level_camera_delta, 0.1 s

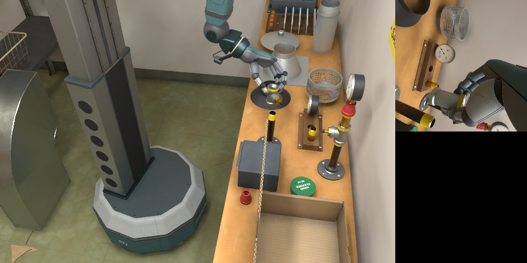R 183 685 878, 27 60 -75, 93 4 37, 23, tips 16 28 124, 21 64 125, 4 67 126. Base. Camera 862, -4 70 72, 100 5 0

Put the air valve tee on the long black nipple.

R497473463503510499485t501520494i499487496m500493498 B500500500
